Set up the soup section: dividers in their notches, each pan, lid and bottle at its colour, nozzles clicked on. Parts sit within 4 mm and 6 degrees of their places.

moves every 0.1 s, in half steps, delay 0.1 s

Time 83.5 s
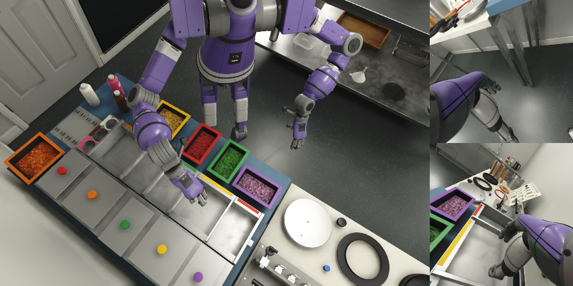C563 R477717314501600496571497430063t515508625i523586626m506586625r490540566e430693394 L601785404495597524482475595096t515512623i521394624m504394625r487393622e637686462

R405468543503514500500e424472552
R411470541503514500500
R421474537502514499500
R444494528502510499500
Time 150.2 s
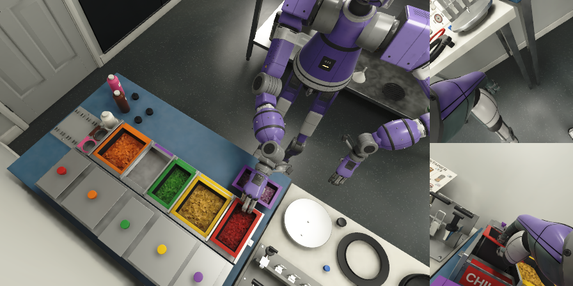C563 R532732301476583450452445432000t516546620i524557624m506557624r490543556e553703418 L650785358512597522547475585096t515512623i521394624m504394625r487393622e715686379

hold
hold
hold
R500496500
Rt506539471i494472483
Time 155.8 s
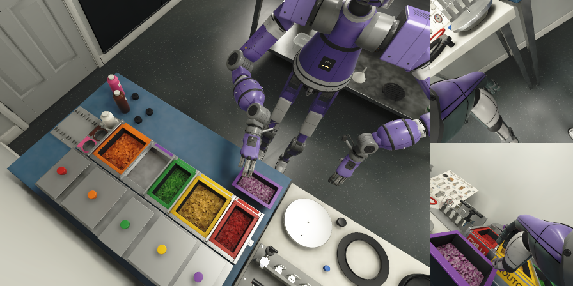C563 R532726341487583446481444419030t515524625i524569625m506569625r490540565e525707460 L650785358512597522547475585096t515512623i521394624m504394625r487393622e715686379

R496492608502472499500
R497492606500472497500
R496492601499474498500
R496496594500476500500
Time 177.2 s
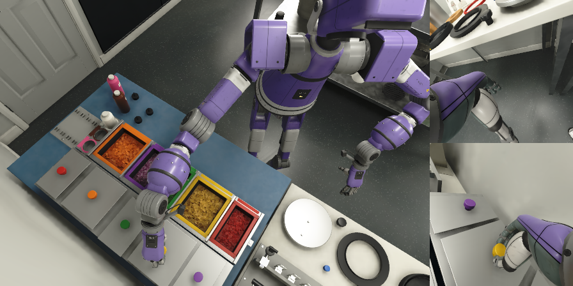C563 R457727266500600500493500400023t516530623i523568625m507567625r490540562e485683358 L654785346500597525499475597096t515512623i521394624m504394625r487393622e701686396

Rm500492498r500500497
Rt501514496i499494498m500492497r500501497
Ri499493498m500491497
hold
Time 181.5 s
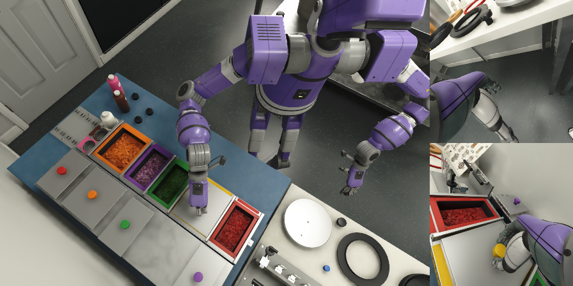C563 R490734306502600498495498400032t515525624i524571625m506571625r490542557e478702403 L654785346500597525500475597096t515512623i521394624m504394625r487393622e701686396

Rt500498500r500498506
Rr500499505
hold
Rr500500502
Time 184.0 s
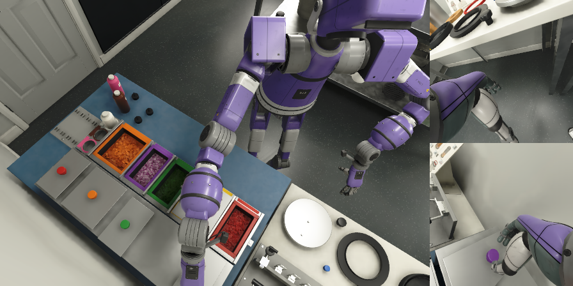C563 R488719246500600500493500400041t515519624i524575625m506575625r490540566e501677342 L654785346500597525500475597096t515512623i521394624m504394625r487393622e701686396

hold
R500518500
R500534500500502500500t500503500i500498500m500497500
R503538500t500502500i500499500m500499500
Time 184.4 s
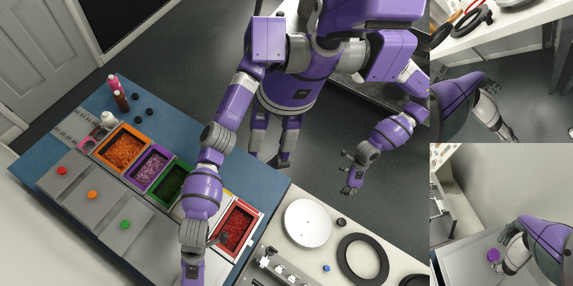C563 R488723246500600500492500400040t515519624i524574625m506575625r490540566e502678343 L654785346500597525499475597096t515512623i521394624m504394625r487393622e701686396

R502528499500500500500t500507499i500497499m500497499r500501499
R500518500t500503500i500497500m500497500r500500501
Rt500504500i500498500m500497500r500501500
Rt500499501i500500501m500499501r500500501
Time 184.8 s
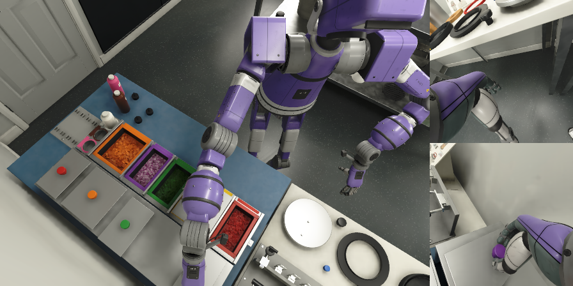C563 R488726246500600500492500400032t515524624i524572625m506571625r490541566e503679342 L654785346500597525499475597096t515512623i521394624m504394625r487393622e701686396

Rt500500501m500499500
Rt500506499i500496500m500496499r500500499
Rt500504500i500495500m500495500r500499500
Rt500504500i500494500m500496500r500500501
Rt500497500i500495500m500501500r500500501
Rt500499500i500499500m500499500
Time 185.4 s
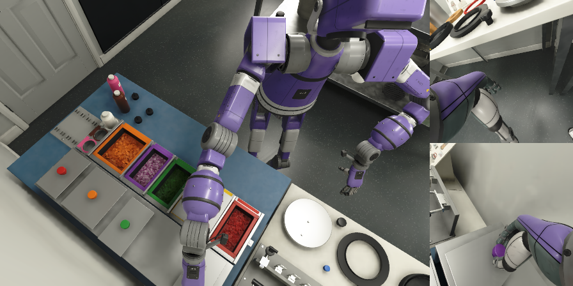C563 R488726246500600500492500400025t515527624i524567626m506567625r490540566e503679342 L654785346500597525499475597096t515512623i521394624m504394625r487393622e701686396

Rt500507498i499497499m500496499r500500499
Rt501513497i499495498m500494498r500500497
Rt501508499i499497499m500497499
Rt501508499i500496499m500496499r500500497
Rt501510498i499495499r500500497
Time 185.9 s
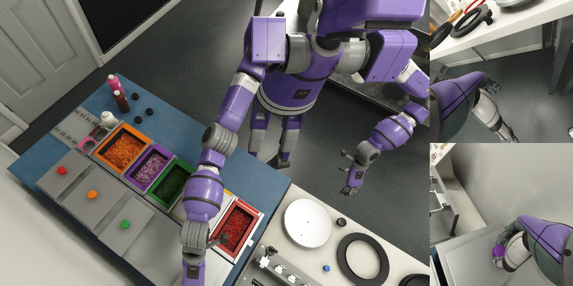C563 R488726246500600500492500400023t515528624i523565625m506566625r490540564e503679342 L654785346500597525500475597096t515512623i521394624m504394625r487393622e701686396

Rt501511497m500495498r500500497
Rt501511497i499493498m500493498r500500497
R498498501r500500497
R496482508
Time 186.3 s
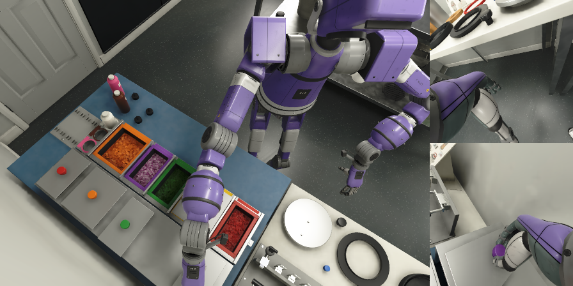C563 R488726246500600500492500400022t515528624i524565625m506566625r490540560e503679342 L654785346500597525500475597096t515512623i521394624m504394625r487393622e701686396

R488468518t500512497r500501498
R474470546
R459484573t501513497r500501498
R451494589t501515496i499493498m499492497r500501499
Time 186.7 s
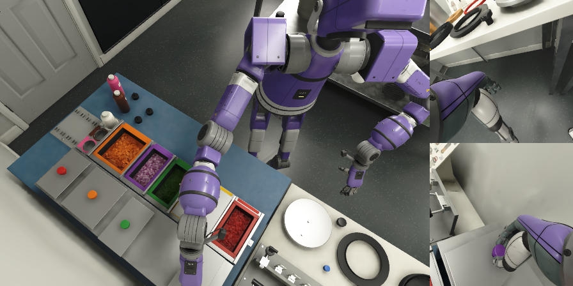C563 R484721252500600500492500400022t515528624i524565625m506565625r490541557e494685351 L655785346500597525500475597096t515512623i521394624m504394625r487393622e701686396

R449496590t501517495i499492498r500501499
R449498590r500502499
R449498593m500491496
R447496594
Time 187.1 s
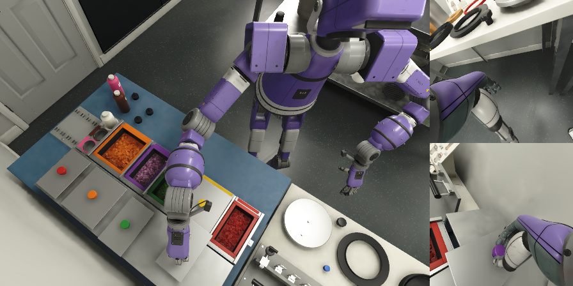C563 R474721272500600499492499400022t515529624i524564625m506565625r490543556e481691370 L654785346500597525500475597096t515512623i521394624m504394625r487393622e701686396

R445498596
R447498594
R447498594502498499500
R447496594
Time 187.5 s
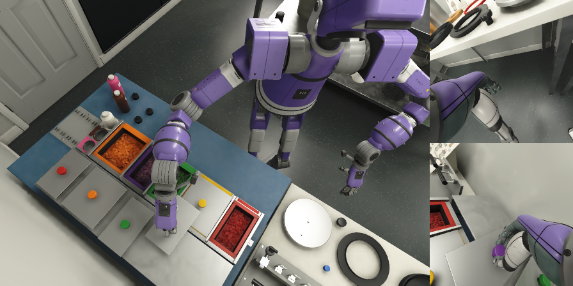C563 R463720292500600499492499400021t515528624i524564625m506565625r490544556e471690390 L654785346500597525500475597096t515512623i521394624m504394625r487393622e701686396

R446496593
R448496592
R448496592
R447498594
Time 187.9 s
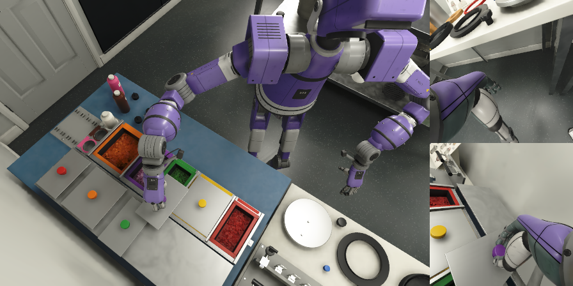C563 R452719311500600500493500400021t515528624i524564625m506565625r490544556e469690407 L654785346499597525500475597096t515512623i521394624m504394625r487393622e701686396

R446498593501500502500
R446498593
R446502593
R452518584
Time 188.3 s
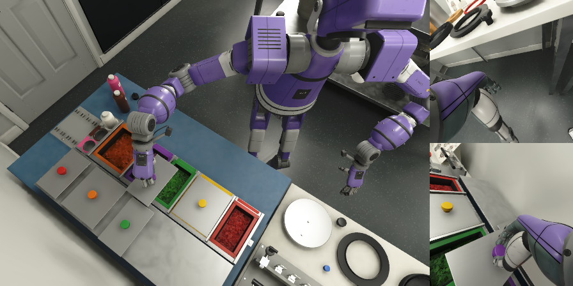C563 R441719331499600499493499400021t515528624i524564625m506565625r490544556e472693420 L654785346500597525500475597096t515512623i521394624m504394625r487393622e701686396

R461536570
R476544542
R490540517
R498526504
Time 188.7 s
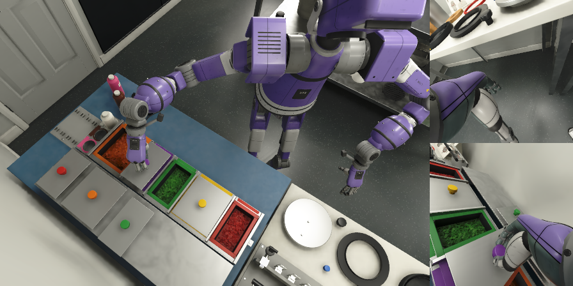C563 R435726343500600500493499400021t515528624i524564625m506565625r490544556e475696425 L654785346500597525499475597096t515512623i521394624m504394625r487393622e701686396

R500510500
hold
hold
R504512502500498497500
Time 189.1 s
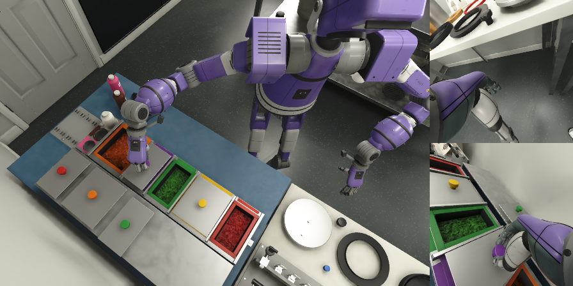C563 R435728343500600500493500400021t515528624i524564625m506565625r490544556e476696425 L654785346500597525499475597096t515512623i521394624m504394625r487393622e701686396

R505526504498498494500
R504528502
R501520502
R499510498
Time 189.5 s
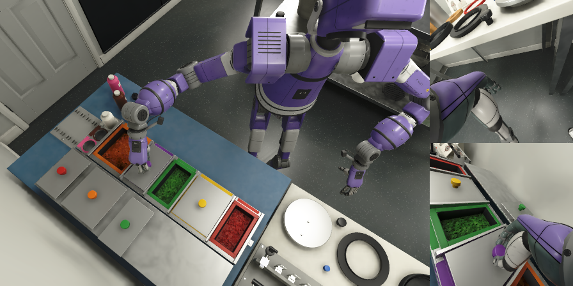C563 R435733344502600499494499400021t515528624i524564625m506565625r490544556e477698425 L654785346500597525499475597096t515512623i521394624m504394625r487393622e701686396

R496502498t501512497i499494499m500493498
Rt500504499i500498499m500498499
Rt500499500i500501500m500501500
Rt500499500m500501500
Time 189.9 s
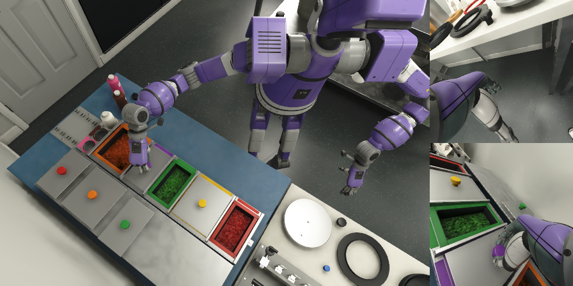C563 R435733343502600499494499400024t515527624i524565625m506566625r490544556e477698425 L654785346500597525499475597096t515512623i521394624m504394625r487393622e701686396

Rt500499500i500502500m500502500
Rt500498500i500503500m500502500
Rt500495500i500505500m500505500r500499502
Rt500496500m500504500r500498505
Rr500497506
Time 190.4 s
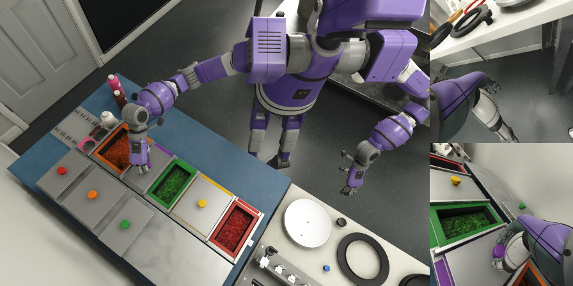C563 R435733343502600499494499400033t515523624i524570625m506571625r490542558e477698425 L654785346500597525500475597096t515512623i521394624m504394625r487393622e701686396

Ri499501500r500498507
Rr500499505
hold
Rr500500502
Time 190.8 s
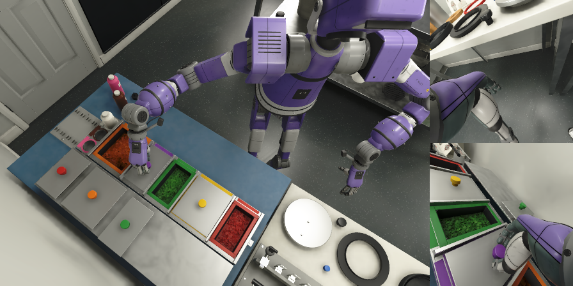C563 R435733343502600499494499400035t515522624i523571625m506572625r490540566e477698425 L654785346500597525500475597096t515512623i521394624m504394625r487393622e701686396

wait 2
R498482497
R493464493t500497500i500503500m500503500
R474448481500504500500
R456442470500508500500i500503500
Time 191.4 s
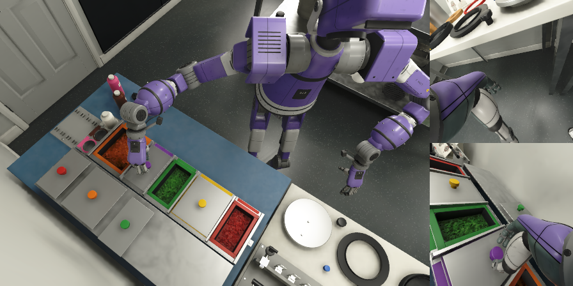C563 R434729342502600499494499400038t515520624i523573625m506573625r490540566e474695423 L654785346500597525500475597096t515512623i521394624m504394625r487393622e701686396

R446436462500510500500
R444436459501510502500
R444440459501510502500
R449450463501508502500
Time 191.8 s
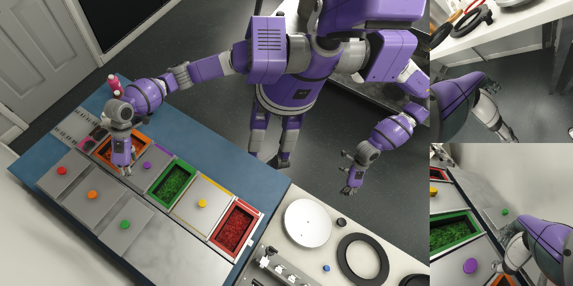C563 R422715334502600499487500401041t515519624i523575625m506575625r490540566e466684413 L654785346500597525499475597096t515512623i521394624m504394625r487393622e701686396

R463476472500506503500
R480502485
R491510494500502500500
hold
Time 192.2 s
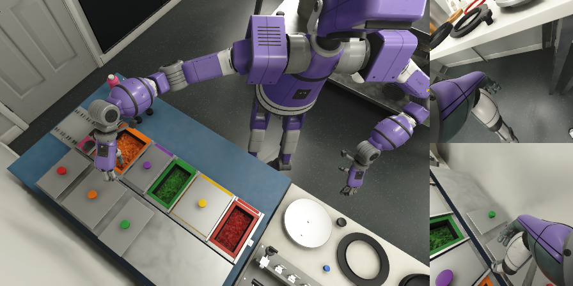C563 R415712330501600500483500401041t515519624i523575625m506575625r490540566e463679408 L654785346500597525500475597096t515512623i521394624m504394625r487393622e701686396

hold
hold
B499499500
B496496502
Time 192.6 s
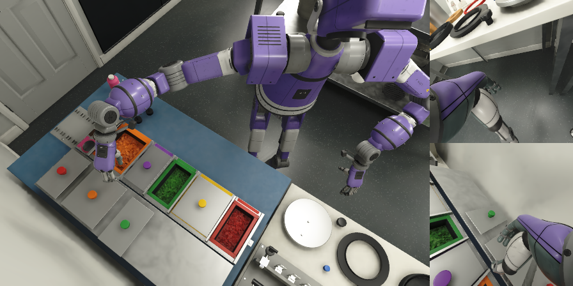C563 R415711330501600500483500402041t515519624i523575625m506575625r490540566e463679408 L654785346500597525500475597096t515512623i521394624m504394625r487393622e701686396

B492491504
B488485506
B484480508
R497502502 B480476510
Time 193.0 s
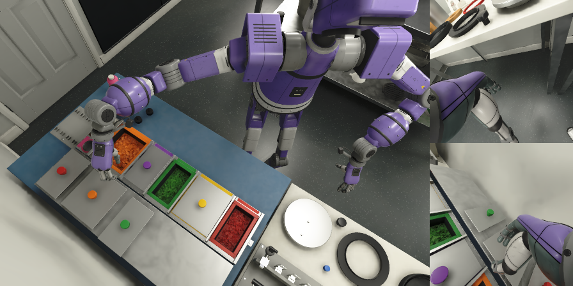C563 R411711331501600500484500401041t515519624i523575625m506575625r490540566e458679410 L650785352499597525498475597096t515512623i521394624m504394625r487393622e695686402

B477472512
B475469513
B472466515
B471465515
